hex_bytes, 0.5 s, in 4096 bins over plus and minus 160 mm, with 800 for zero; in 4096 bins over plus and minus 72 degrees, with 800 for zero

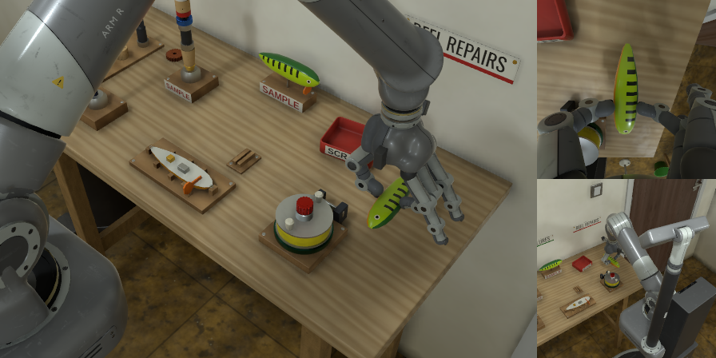R 205 768 705, 6 100 -4, 80 -7 -60, 32, tips 0 -30 158, 30 104 172, 0 25 160, -30 104 172. Camera 830, 0 71 70, 100 1 0

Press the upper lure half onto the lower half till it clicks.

94A28069C7FC8572CFE2C8008008008007B381F8008008008007C181F
